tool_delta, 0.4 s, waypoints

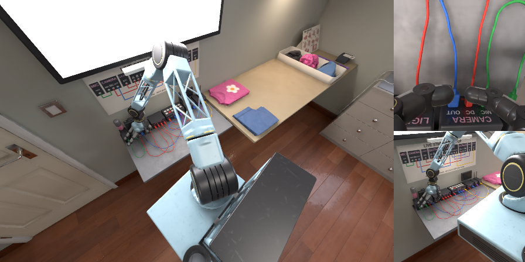R -421 934 634, -14 99 -5, -75 -14 -64, 13, tips 0 -19 158, 30 125 157, 0 17 160, -30 125 157. Base. Camera 994, 0 81 58, 100 0 0

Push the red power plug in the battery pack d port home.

R509369465500500500501t500499500i500500500m500500500r500500500 B500500500
